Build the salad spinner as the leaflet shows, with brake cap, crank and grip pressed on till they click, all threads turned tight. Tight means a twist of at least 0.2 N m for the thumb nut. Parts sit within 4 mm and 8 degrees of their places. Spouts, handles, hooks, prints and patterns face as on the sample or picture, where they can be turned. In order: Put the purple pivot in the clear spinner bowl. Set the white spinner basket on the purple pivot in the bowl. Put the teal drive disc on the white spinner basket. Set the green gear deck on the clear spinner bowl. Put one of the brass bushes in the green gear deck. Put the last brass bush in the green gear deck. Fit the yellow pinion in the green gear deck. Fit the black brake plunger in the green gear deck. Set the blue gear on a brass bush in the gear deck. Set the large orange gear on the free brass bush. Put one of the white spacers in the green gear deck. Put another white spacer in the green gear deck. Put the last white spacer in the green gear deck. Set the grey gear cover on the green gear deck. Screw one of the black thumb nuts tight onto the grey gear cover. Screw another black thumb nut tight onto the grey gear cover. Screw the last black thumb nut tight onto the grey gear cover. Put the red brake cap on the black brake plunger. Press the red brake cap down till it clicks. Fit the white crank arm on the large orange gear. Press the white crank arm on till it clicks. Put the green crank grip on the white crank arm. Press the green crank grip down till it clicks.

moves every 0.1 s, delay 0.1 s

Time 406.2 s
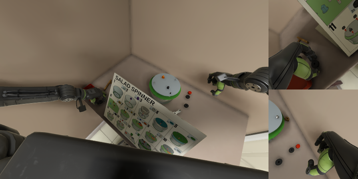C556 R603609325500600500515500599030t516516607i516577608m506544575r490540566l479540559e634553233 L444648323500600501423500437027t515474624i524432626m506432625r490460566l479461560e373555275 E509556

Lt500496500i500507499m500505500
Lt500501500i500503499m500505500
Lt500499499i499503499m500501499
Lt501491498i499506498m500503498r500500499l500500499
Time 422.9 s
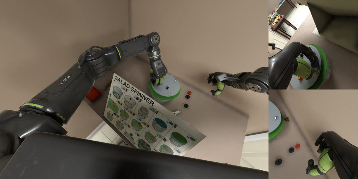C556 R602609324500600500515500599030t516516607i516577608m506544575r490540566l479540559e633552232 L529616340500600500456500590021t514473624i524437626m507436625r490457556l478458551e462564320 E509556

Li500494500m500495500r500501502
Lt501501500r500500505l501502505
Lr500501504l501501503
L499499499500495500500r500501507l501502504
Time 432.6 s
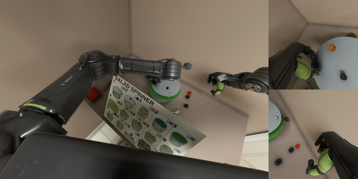C556 R603610324500600500515500599030t516516607i516577608m506544575r490540566l479540559e633552233 L529617340500600499541499409031t515476624i524430625m507430625r490460566l479461560e463565320 E509556

hold
L498499500500499500500
L499499499
hold
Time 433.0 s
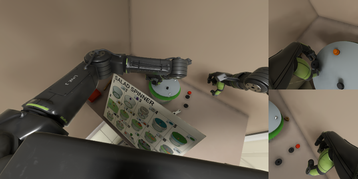C556 R602610325500600500515500599030t516516607i516577608m506544575r490540566l479540559e633552233 L529616340500600500556500417031t515476624i524430625m507430625r490460566l479461560e467564319 E509556

hold
hold
hold
L499499499
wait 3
L499498497t500495500i500504500m500505500
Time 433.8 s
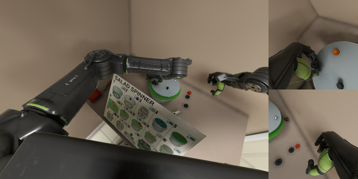C556 R602610325500600500515500599030t516516607i516577608m506544575r490540566l479540559e633552233 L529616340499600500556500417031t515476624i524430625m507430625r490460566l479461560e467564319 E509556

L499498496
L499498497t500495500i500505500m500505500
Lt500496500i500504500m500505500
Lt499501500i500505500m500501500
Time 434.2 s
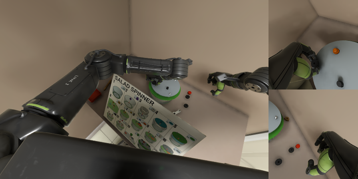C556 R602610325500600500515500599030t516516607i516577608m506544575r490540566l479540559e633552233 L529616339499600500556500417022t516472625i524435625m507435626r490460566l479461560e467564319 E509556

Lt499499500i500501500m500502499
Lt500491498i499502499m500505498r500500499l500500499
L499499499500503499500t501484495i499505498m499507497r500500497l501500497
L500498499501515499500t501490497i500503499m499505498e488488505
L499498500501530500500t501489497i500504499m500506498r500500497l501500497e480480508
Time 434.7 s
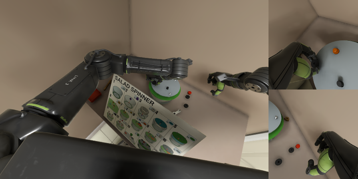C556 R602610325500600500515500599030t516516607i516577608m506544575r490540566l479540559e633552233 L529616339500600500554500416019t515470624i523436625m506436625r490460565l479461559e467564319 E509556

L499498500500542500500t500488497i499505499m500507498r500500497
L499498500500549500500t499487496i499506498m500508497r500500497l500500498
L499498500500551500500r500500497l500500498
L499499500500552500500t499485495i499506498r500500497l500499498
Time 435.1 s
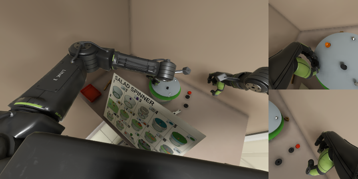C556 R602609325500600500515500599030t516516607i516577608m506544575r490540566l479540559e633552233 L530616339500600500500500400018t517470624i524437625m506436626r490460561l479461555e453557322 E509556

L499499499500553500500t499483495i499507498m500509496l500499498e460494499
Re500501500 L499498499500551500500t499481494i499507498m500510496r500499498l500499498
L499499500500545500500l500499498
L499500500500540500500e488492499
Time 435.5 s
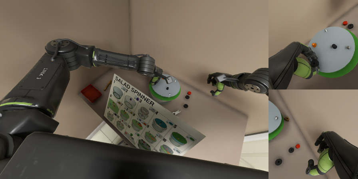C556 R603610325500600500515500599030t516516607i516577608m506544575r490540566l479540559e634552232 L530617339499600500431499428018t517469624i524437625m506436625r490460558l479460553e437555322 E509556

L500499499500537499500r499499499l500499499
L500499500500535499500
L500499500500534499500
L500499499500535500500t499484495i499506499m500509497r500498499e507525499
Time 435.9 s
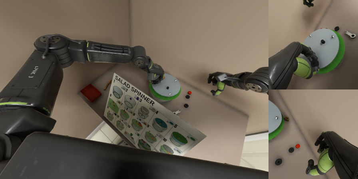C556 R603609324500600500515500599030t516516607i516577608m506544575r490540566l479540559e634552232 L530616340500600500403499476018t516470624i524438625m506436625r490459557l478458551e433552322 E509556

L499499498500538500500t499482494i499506498m500509496e515537498
L499499498500542500500t499481494i499507498m500510496
L499500498500546501500
L499500498500550501500
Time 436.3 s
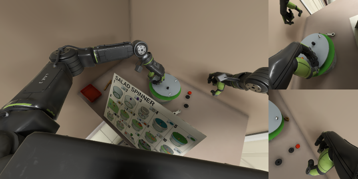C556 R603610324500600500515500599030t516516607i516577608m506544575r490540566l479540559e634552232 L530616340500600500405500530018t516470624i524438625m506436625r490457556l478458551e439564321 E509556

L499499497500549500500
L499500497500543500500
L499499497500529501500
L499499497500513501500
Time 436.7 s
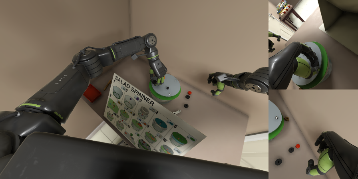C556 R603610324500600500515500599030t516516607i516577608m506544575r490540566l479540559e633552232 L530616340501600500445500584018t516470624i524438625m507437625r490457556l478458551e458565320 E509556

L499499497500504501500
hold
Lt499481494i498506498m499509497
Lt499491497i499503499m500504498
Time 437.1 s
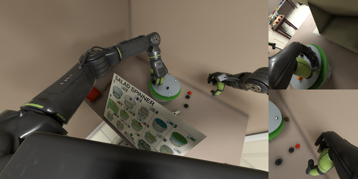C556 R603610324500600500515500599030t516516607i516577608m506544575r490540566l479540559e634552232 L530616340500600499455501589018t516470624i524438625m507437625r490457556l478458551e463564320 E509556

Lt500501500i501500500m501500500
Lt500502500i501498500m500498500
Lt500504500i500496500m500495500
Lt499504500i499494500m500494500r500502502l500501502
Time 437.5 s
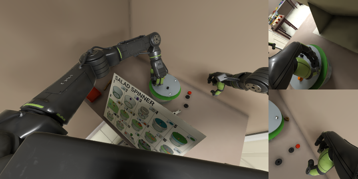C556 R603610324500600500515500599030t516516607i516577608m506544575r490540566l479540559e633552232 L530616339500600499455500590021t517473625i525437625m507436625r490457556l478458551e463564320 E509556

Lt498504500m500496500r500503504l501502503
Lt499501500r500502507l501502505
Lt499500500l500501503
L498499500500490500500i500499501r500500504
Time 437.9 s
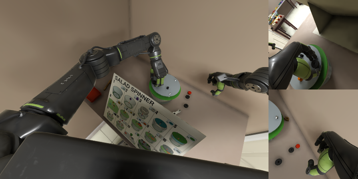C556 R603610324500600500515500599030t516516607i516577608m506544575r490540566l479540559e633552232 L530616339500600500456500590031t516477625i524431625m507430625r490460560l479460554e463564320 E509556

L499499500501476500500l500500502
L498499500501463500500r500500502e456504504
L498499499500453499500r500500502
L498499499500451499500l501500502
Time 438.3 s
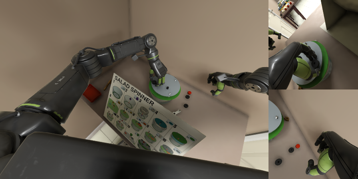C556 R602610324500600500515500599030t516516607i516577608m506544575r490540566l479540559e633552232 L530616340499600501430499571031t515476625i524430626m507430625r490460564l478461557e452565321 E509556

L499499499500454499500e462493499
L500498499500456499500
L500498499500459499500
L500499499500462499500e488493499
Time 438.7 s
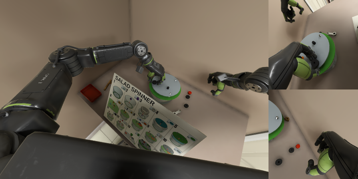C556 R603609324500600500515500599030t516516607i516577608m506544575r490540566l479540559e634552232 L530616340499600500400499510031t515476625i524430626m507430625r490460566l479461559e435563321 E509556

L499499499500462499500
L499499499500461499500
L499498500500461499500
L500498500500457499500
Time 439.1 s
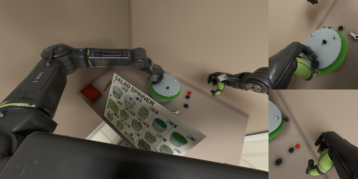C556 R603610324500600500515500599030t516516607i516577608m506544575r490540566l479540559e634552232 L530617339500600500411500455031t515476625i524430626m507430625r490460566l479461559e432561321 E509556

L500499500500451500500
L499499500500448500500e537507502
L499499499500447499500
L499499499500447500500e547507497
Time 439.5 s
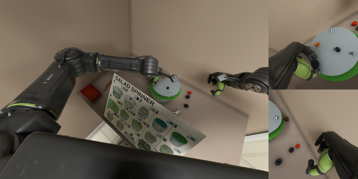C556 R603610324500600500515500599030t516516607i516577608m506544575r490540566l479540559e634552232 L530616340500600500460500408031t515476625i524430626m507430625r490460566l479461559e443564322 E509556

L499499499499447500500e549505494
L498499499499452501500e545495494
L498500498500459501500e537492494
L498499499500473501500
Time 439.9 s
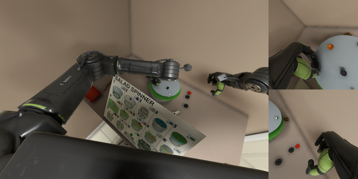C556 R603610325500600500515500599030t516516607i516577608m506544575r490540566l479540559e633552233 L530617340501600499533499406031t515476625i524430626m507430625r490460566l479461559e461565320 E509556

L498499498500488500500
L498499499
hold
Lt500497500i500504500m500502500
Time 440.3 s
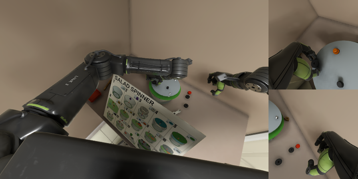C556 R602609325500600500515500599030t516516607i516577608m506544575r490540566l479540559e633552233 L530616340500600500556500417031t515476625i524430626m507430625r490460566l479461559e467564319 E509556

Lt500494500i500507500m500505500
Li500507500m500505500
Lt500495500i500507499m500505500
Lt500501500m500505500
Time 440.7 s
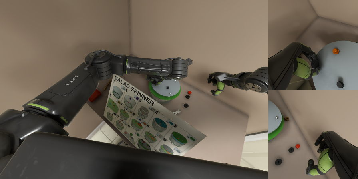C556 R602609325500600500515500599030t516516607i516577608m506544575r490540566l479540559e633552233 L530616340500600500556500417022t515473625i524436626m507434625r490460566l479461559e467564319 E509556

Lt500495499m500502499
Lt501486496i499507498m499504498r500500498l500500498
Lt502478493i498509497m499507496r500500497
L499499498500501500500i498510496m499508496r500500497l501500497
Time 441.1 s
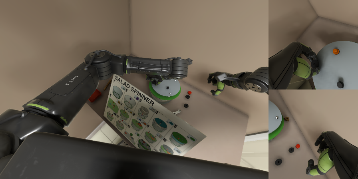C556 R602609324500600500515500599030t516516607i516577608m506544575r490540566l479540559e633552232 L530616340500600500555500417019t515472625i524439626m506436625r490460566l479461559e467564318 E509556

L499498499500511500500t502479493i498511496m500509496r500500497e493493503
L499498500500525500500t502480494r500500497l501499498e481480508
L499498500500539500500r500500497l500500498
L499498500500547500500m500509497r500500497l500500498
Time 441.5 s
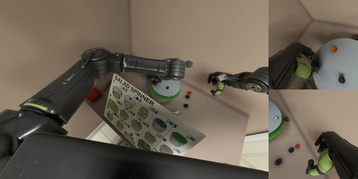C556 R602609324500600500515500599030t516516607i516577608m506544575r490540566l479540559e633552232 L530616340500600500540500408017t515470624i524439625m506436625r490460562l479460555e463561320 E509556

L499498500500551500500
L499498500500552500500r500499497l500499498
L499498499500552500500
L499498499500552500500e463493498
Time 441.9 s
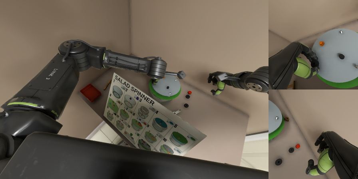C556 R602609325500600500515500599030t516516607i516577608m506544575r490540566l479540559e633552232 L530616340499600499468499405018t516470624i524439625m506437625r490460559l479460553e446557323 E509556

L499498499500548499500t501480493r500499499l500499499
L499499500500542499500
L499500500500538500500
L499498500500536500500r499499499
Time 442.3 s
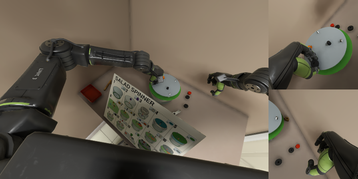C556 R603610324500600500515500599030t516516607i516577608m506544575r490540566l479540559e634552232 L530617339499600499414499449017t516470624i524439625m506437625r490458557l478459551e434555322 E509556

L499499500500535499500
L499499500500535499500
L499499499501539500500e515528499
L499499499500542500500
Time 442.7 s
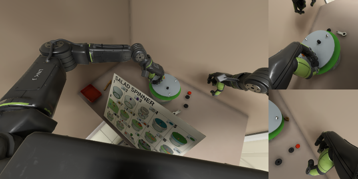C556 R603610324500600500515500599030t516516607i516577608m506544575r490540566l479540559e634552232 L530617340500600500400500498017t516470624i524439625m506437625r490458556l478458551e434557322 E509556

L499499498500546500500
L499500498500550500500
L499499498500548500500
L499499498500543500500
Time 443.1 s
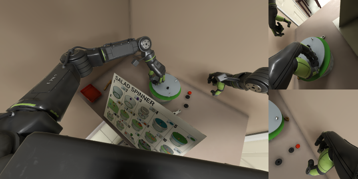C556 R603610324500600500515500599030t516516607i516577608m506544575r490540566l479540559e634552232 L530616340500600500420500561017t516470624i524439625m506437625r490458556l478458551e448565321 E509556

L499499498501531500500
L499499498501515500500
Lt499480494r500499499
hold
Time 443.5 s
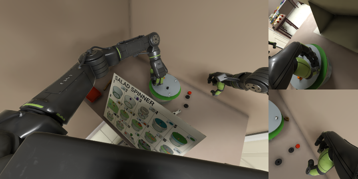C556 R603610324500600500515500599030t516516607i516577608m506544575r490540566l479540559e633552232 L530616340501600499455501589017t516471624i524439625m506437625r490458556l478458551e462564320 E509556

hold
Lt500489497i499505498m500504498
Lt501500500i500499500m500501500r500501500
Lt501502500i500498500m500498500
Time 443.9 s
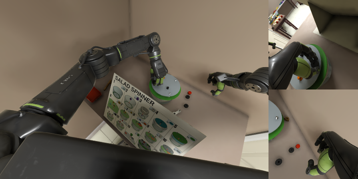C556 R603610324500600500515500599030t516516607i516577608m506544575r490540566l479540559e633552232 L530616340501600500455501589018t516471624i524439625m506437625r490457556l478458551e463564320 E509556

Lt500504500i500496500m500496500
Lt499505500i500492500m500493500r500501502l500501501
Li499492500m500495500r500501504l500501504
Lt499501500i499496500l500501503
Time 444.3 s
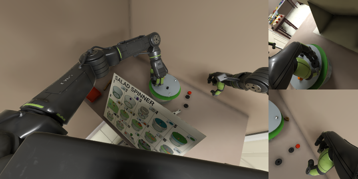C556 R603610324500600500515500599030t516516607i516577608m506544575r490540566l479540559e633552232 L530616340500600500455500589027t516475625i525434625m506433625r490458556l478459551e463564320 E509556

Lr500501506l501501505
L499499499500492500500l501501504
L499499499500477500500r500500504l501501504
L498499500501463500500r500500502l500500502e459502506
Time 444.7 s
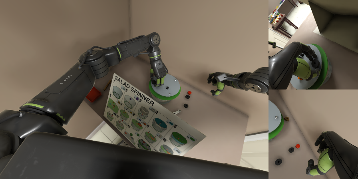C556 R602610324500600500515500599030t516516607i516577608m506544575r490540566l479540559e633552232 L530616340500600500451500587032t515477625i524430625m506430625r490460563l479461557e461564320 E509556

L498499500501454500500r500500502
L498499500500451499500
L499499499500453499500
L500498499500456499500
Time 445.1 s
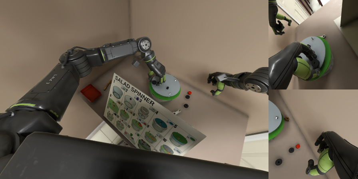C556 R602609324500600500515500599030t516516607i516577608m506544575r490540566l479540559e634552232 L530617340499600501409499542032t515477625i524430625m506430625r490460566l478461559e442565321 E509556

L500498499500459499500e480483500
L500499499500462499500e489488500
L499499499500462499500
L499499499499461499500
